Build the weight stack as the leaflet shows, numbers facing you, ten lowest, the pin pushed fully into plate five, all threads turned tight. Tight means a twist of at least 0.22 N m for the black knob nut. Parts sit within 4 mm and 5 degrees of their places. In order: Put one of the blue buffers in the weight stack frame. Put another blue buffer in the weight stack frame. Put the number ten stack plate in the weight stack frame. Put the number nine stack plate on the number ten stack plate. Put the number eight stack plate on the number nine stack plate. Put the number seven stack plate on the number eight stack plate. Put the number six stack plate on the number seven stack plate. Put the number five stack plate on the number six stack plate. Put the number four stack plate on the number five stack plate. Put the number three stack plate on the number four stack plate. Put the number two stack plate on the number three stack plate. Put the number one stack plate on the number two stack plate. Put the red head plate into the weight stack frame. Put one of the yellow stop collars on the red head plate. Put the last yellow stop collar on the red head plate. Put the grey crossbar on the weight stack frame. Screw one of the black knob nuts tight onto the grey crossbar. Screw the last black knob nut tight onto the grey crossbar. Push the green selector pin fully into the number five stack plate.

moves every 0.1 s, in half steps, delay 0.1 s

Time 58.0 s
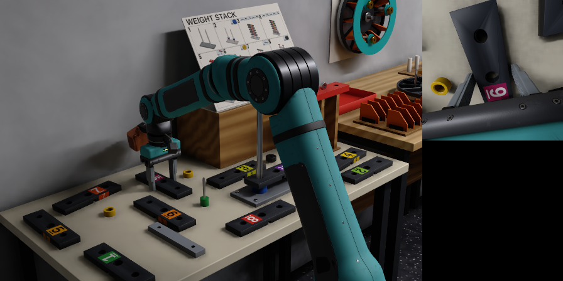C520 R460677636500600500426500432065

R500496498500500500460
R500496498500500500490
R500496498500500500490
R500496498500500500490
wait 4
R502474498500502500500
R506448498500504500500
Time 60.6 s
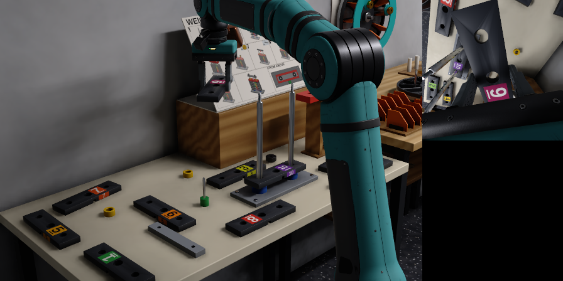C520 R502603631500600502403500525056

R634428502500558498500
R630444498500556498500
R619480493498552500500
R605518490498546502500
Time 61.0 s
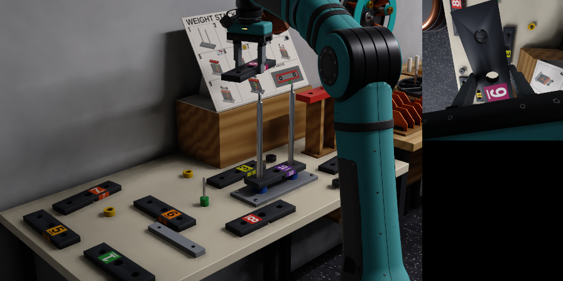C520 R525592631500600501418500557056

R575542488498532502500
R547548491500520500500
R520532493
hold
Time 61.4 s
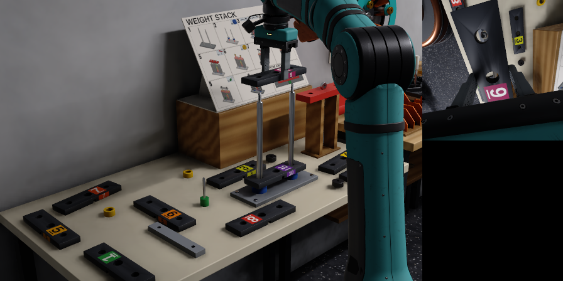C520 R540598630499600500432499574056

hold
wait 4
R498490496
hold
hold
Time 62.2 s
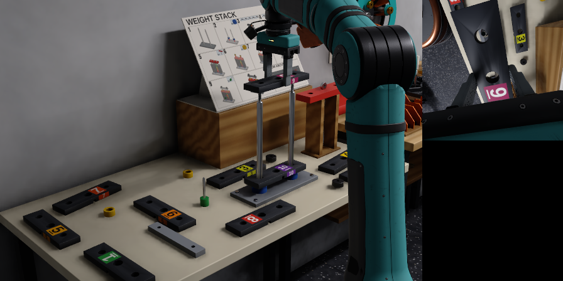C520 R541601630500600500433500575056

R498504496
R498520496
R500526498
R504522500498500500500
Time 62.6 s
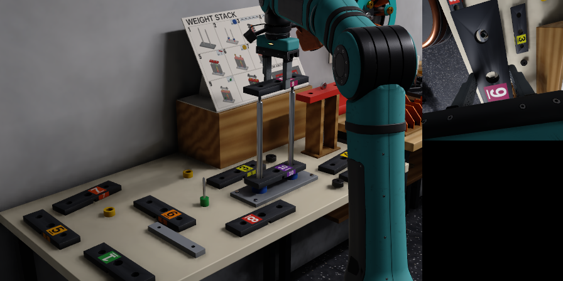C520 R540604630500600500433500575056

R506514502
R506510502
R504508502
R502508498
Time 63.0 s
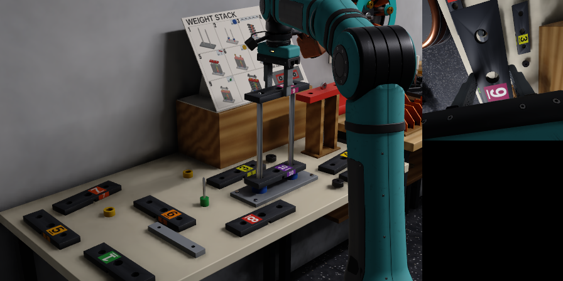C520 R541609631500600499433500575056

hold
hold
hold
R506504502489500511512
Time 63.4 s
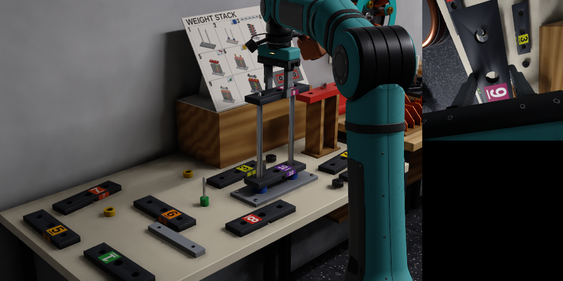C520 R541610631500600500433500575056

R510504507479500525500
R517502513464500540500
R519494517455500549500
R523490517451500555500
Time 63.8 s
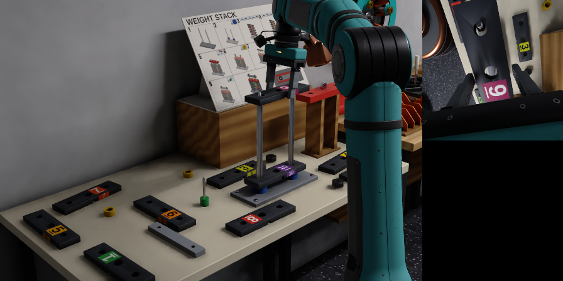C520 R543610632484598486433500575068

R523486519451500555500
R521486515457500550500
R517486513466500540500
R510490505479500525500
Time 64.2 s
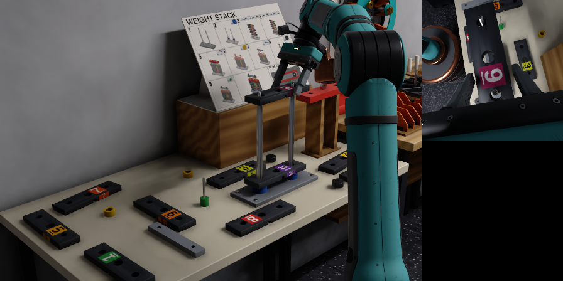C520 R547609636456581461433500575068

R504494500489500511460
R500496498496500504460
R500498498500500500460
R500498498500500500490
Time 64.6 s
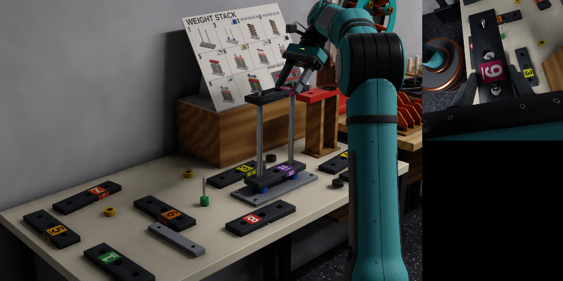C520 R548608636450575456434500575056

R500498498500500500490
R496496494500500500490
R492494492
R491494489
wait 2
R502488496498500502500
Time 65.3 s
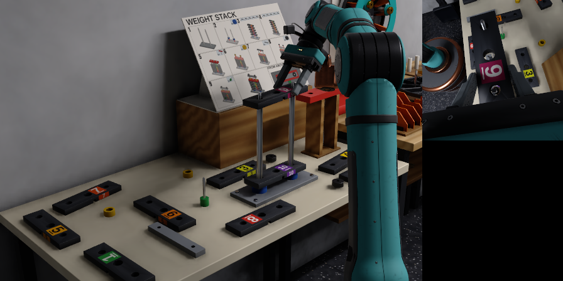C520 R546609635451576456433500575056

R502488498
hold
R502490498
R502496498
R504504500
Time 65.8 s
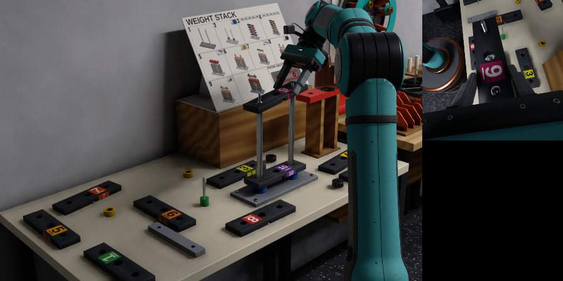C520 R546609635451575456433501575056

R504516502
R506528502
R506538502
R508544502498500498500
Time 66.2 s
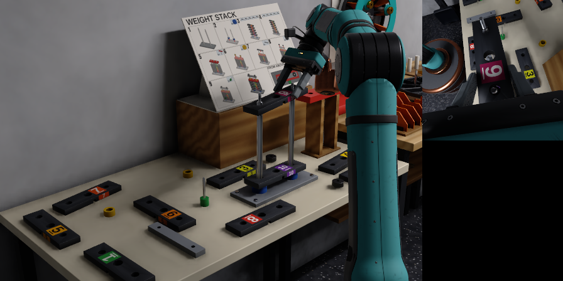C520 R546612636450574455434500575056

R506566502494500494500
R506584502492498492500
R506604502
R506612502
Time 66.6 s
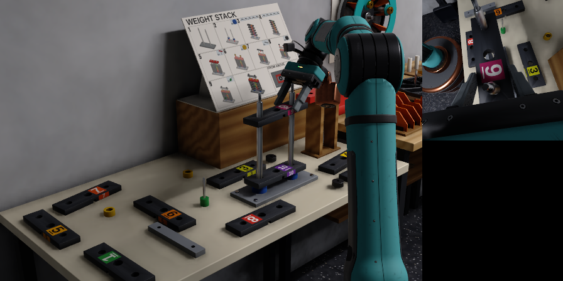C520 R547623636452574454434504575056

R506618502
R506618502
R506616502
R504610502
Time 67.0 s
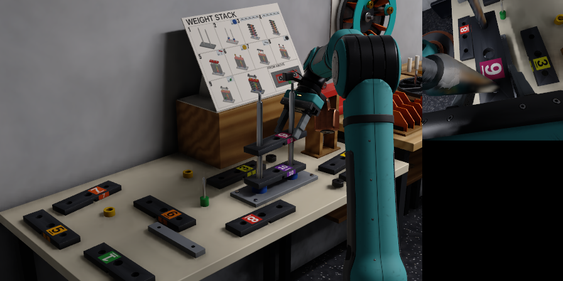C520 R548644636453574452433505574056

R504588500
R504562500
R504530500
R502510498
